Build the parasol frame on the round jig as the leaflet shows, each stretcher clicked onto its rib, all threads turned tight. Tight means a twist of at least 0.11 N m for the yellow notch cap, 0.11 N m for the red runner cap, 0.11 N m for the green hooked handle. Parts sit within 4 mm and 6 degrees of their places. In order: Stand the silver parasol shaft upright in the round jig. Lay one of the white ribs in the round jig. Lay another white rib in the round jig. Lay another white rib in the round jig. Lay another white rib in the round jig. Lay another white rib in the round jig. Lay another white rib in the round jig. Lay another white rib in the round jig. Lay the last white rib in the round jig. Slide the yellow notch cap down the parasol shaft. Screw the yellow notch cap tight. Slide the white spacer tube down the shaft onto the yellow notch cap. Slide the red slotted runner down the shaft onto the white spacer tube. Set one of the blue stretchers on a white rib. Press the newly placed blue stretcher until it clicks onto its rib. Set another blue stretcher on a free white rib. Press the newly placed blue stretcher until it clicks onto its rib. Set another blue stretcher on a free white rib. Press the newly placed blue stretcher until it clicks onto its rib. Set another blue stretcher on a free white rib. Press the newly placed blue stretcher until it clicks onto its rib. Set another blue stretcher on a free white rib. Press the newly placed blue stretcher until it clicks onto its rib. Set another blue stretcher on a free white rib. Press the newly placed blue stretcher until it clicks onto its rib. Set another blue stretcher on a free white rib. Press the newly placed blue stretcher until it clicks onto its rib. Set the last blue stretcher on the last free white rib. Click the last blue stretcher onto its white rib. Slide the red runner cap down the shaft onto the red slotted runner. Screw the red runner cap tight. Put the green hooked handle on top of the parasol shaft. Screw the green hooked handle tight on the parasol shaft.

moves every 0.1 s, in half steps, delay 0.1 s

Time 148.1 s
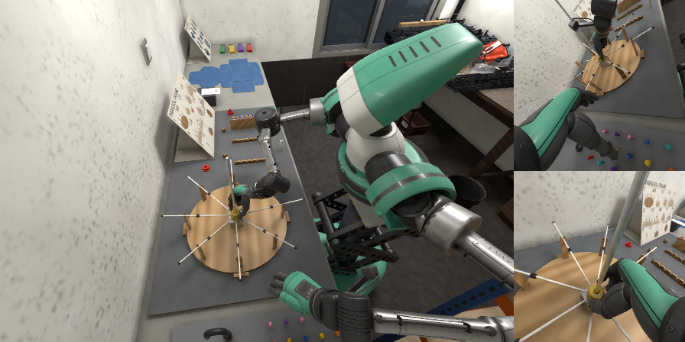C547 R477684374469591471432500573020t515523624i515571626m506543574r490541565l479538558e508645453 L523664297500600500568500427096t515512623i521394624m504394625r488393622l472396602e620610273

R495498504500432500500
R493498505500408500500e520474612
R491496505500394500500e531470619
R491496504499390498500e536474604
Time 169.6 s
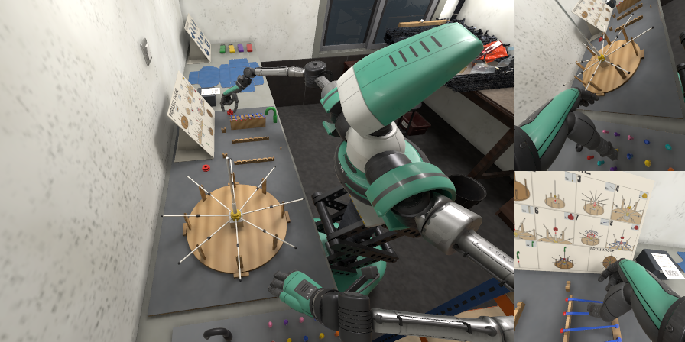C547 R458682539490592461404502528030t515516624i515578625m506543574r490540566l479539559e564628521 L523664297500600500568500427096t515512623i521394624m504394625r488393622l472396602e620610273

R499550603500530504500
R499546586501524502500
R498538563501518502500e449522479
R500524532501510502500e469510486
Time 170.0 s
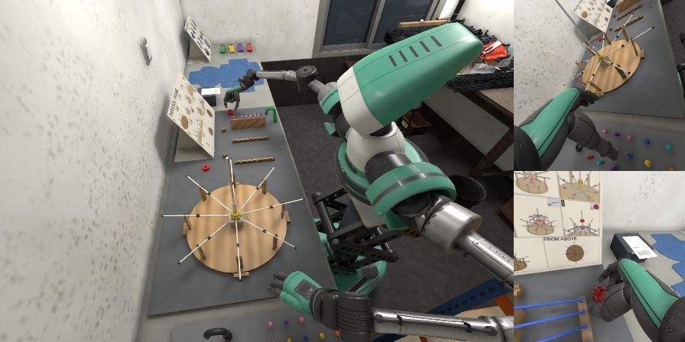C547 R458692561479590462412500548030t515516624i515578625m506543574r490540566l479539559e554633518 L523664297500600500568500427096t515512623i521394624m504394625r488393622l472396602e620610273

Re490502495
R500500500502502499500
hold
hold
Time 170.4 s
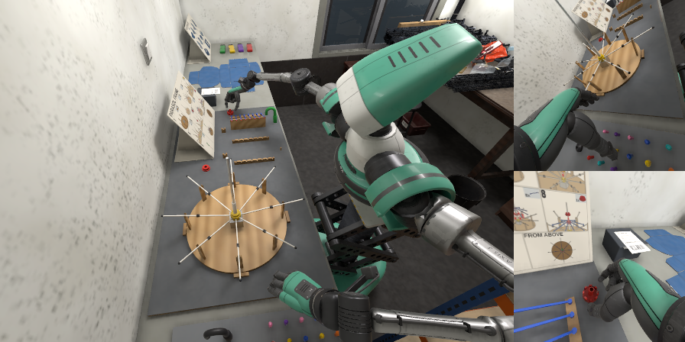C547 R458695565477590464414499552030t515516624i515578625m506543574r490540566l479539559e550634516 L523664297500600500568500427096t515512623i521394624m504394625r488393622l472396602e620610273

R497506497
R494514496
R493520494
R495522491499500498500
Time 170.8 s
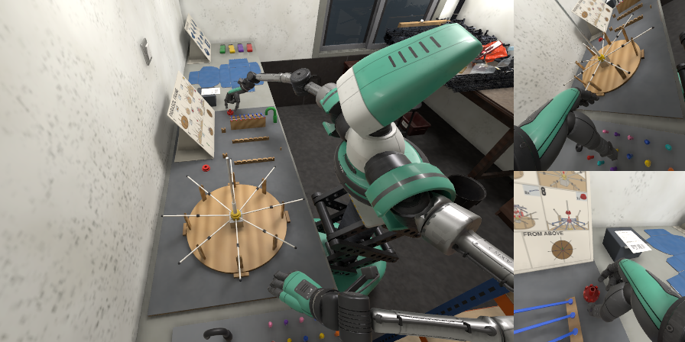C547 R457696565477590464415499552030t515516624i515578625m506543574r490540566l479539559e549635516 L523664297500600500568500427096t515512623i521394624m504394625r488393622l472396602e620610273

R495518491
R496514495t500503500i500497500
Rt500506500i500495500
R500502500i500495500
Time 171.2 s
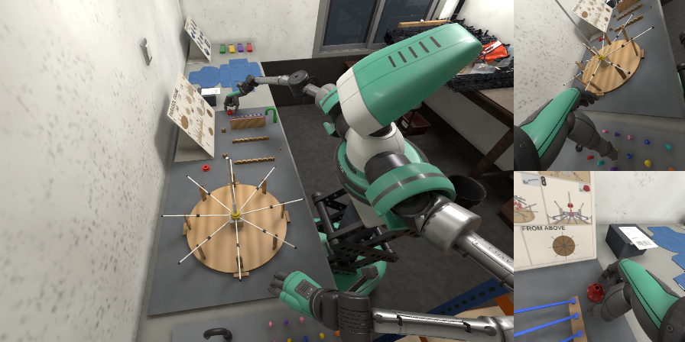C547 R456700564478590463415500552030t515516624i515578625m506543574r490540566l479539559e547637514 L523664297500600500568500427096t515512623i521394624m504394625r488393622l472396602e620610273

Rt500504500i500495500
Rt500503500i500495500
Rt500503500i500495500
Rt500503500i500495500
Rt500501500i500498500
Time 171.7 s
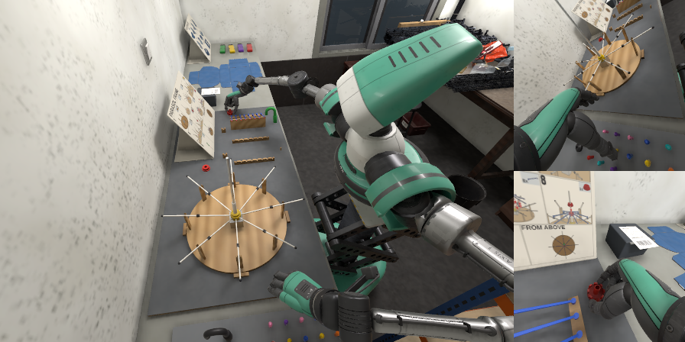C547 R456701564478590464415500552020t515522624i515572626m506543574r490540566l479539559e547637514 L523664297500600500568500427096t515512623i521394624m504394625r488393622l472396602e620610273

Rt500505499i501494499m500500499r500500499l500501499
Rt500510498i501490498m500500497r500500497l501500497
R501498497t500511497i501489497l501500497
R502488499t501510498m500500497r500500497l501501497
R501476497t501506499i501493499m500500497r500500497l501500497
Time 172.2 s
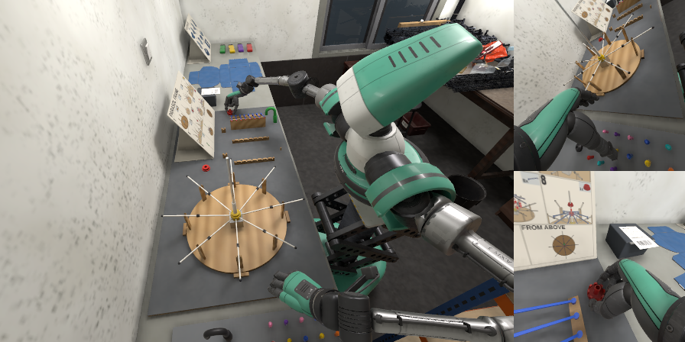C547 R456701563478590464415500552018t515524624i515570625m506543571r490540564l479539557e547636515 L523664297500600500568500427096t515512623i521394624m504394625r488393622l472396602e620610273

R500458483500496500500t500505499i500495499m500500497r500500497l500500498
R504442466500492500500m500500497l500501498
R508432437498486501500i500494499m500501498r500501498
R511428412498480501500t501507499i501493499m500501498l500501499
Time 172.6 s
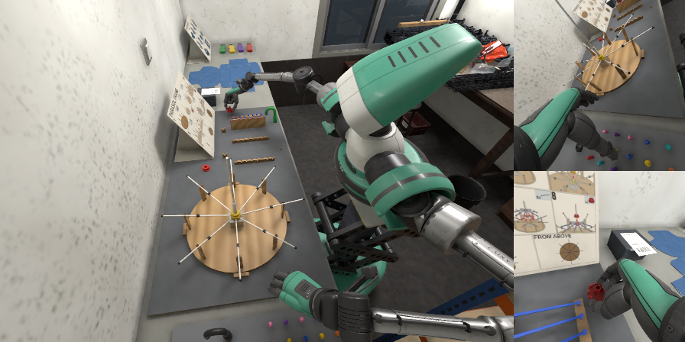C547 R456693560479591463413500550019t515523624i515570625m506543568r490540560l479540554e554632518 L523664297500600500568500427096t515512623i521394624m504394625r488393622l472396602e620610273

R512428397500474500500t501508499i501492499m500501498l500501499
R512430391500472500500t501509498i501491498m500501498r500501498l500501499
R509432385499470498500t501510498i501489498m500500498l500501498
R511436384499470498500t501511498i502488497m500500498r499501498
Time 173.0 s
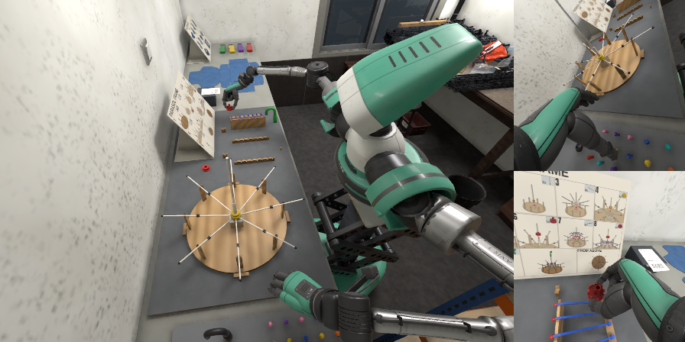C547 R459678539485591461406499535019t515524624i515570625m506545565r490541559l479541553e568628521 L523664297500600500568500427096t515512623i521394624m504394625r488393622l472396602e620610273

R511438382499470498500
R512440382499470498500r499501499
R512440380497470499500r500501499
R510442381497470499500
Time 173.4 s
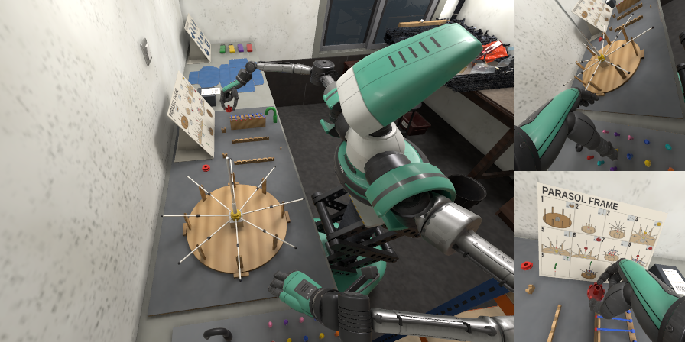C547 R462664515494591460401500514019t515523624i515569625m506545563r490542557l478542551e572626522 L523664297500600500568500427096t515512623i521394624m504394625r488393622l472396602e620610273

R509442379499468498500
R509444379499468498500
R511446378499470498500
R512446380497472499500
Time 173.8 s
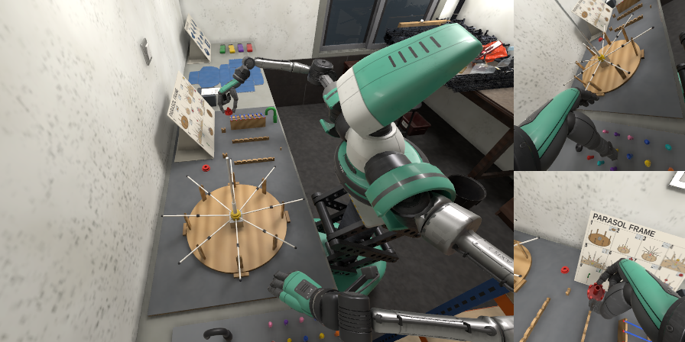C547 R464652489504592460400501492019t515523624i516569625m506545563r490543556l478542551e569626522 L523664297500600500568500427096t515512623i521394624m504394625r488393622l472396602e620610273

R512446380498470501500
R512446380498470501500
R509448379500472500500
R511448378500472500500
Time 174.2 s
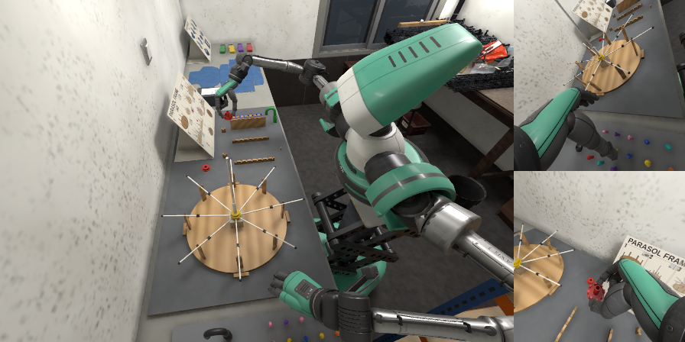C547 R467641464512591462404501471019t515523624i516569625m506545563r490543556l478542551e558625519 L523664297500600500568500427096t515512623i521394624m504394625r488393622l472396602e620610273

R511448378498470501500t501510498i500492498e425484467
R512450380497470499500t501506499i500495499e427480461
R512452380497472499500i500496499m500500501r500500501l500500501e424476452
R513454377498472501500m500500502l500499502
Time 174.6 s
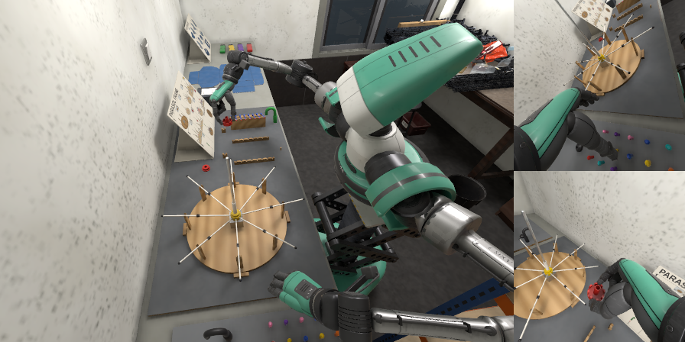C547 R470630438520591465413501451019t515523624i515569625m506545563r490543556l478542551e542622512 L523664297500600500568500427096t515512623i521394624m504394625r488393622l472396602e620610273

R512452375498472501500t500505499m500500503r500499502
R512454375498472501500
R512456375498472501500
R514458375496472501500t500506499i501494499r500500501l501500501e442466415
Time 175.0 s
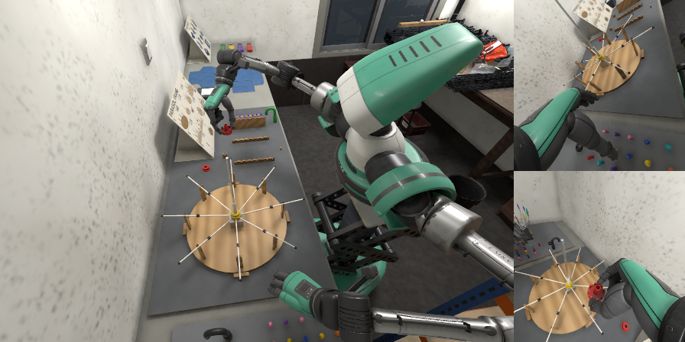C547 R473620412527591470425501434019t516523624i515570625m506545566r490542558l478541553e526618498 L523664297500600500568500427096t515512623i521394624m504394625r488393622l472396602e620610273

R514460375498476501500e450466410
R514466379498482501500t500507499i501493499e459468409
R514474396498490501500t500508499i501492499m500500499r500500499l500500499e469476420
R510484421498496501500t500509498i501490498m500500498r500501498l500501498e482482441
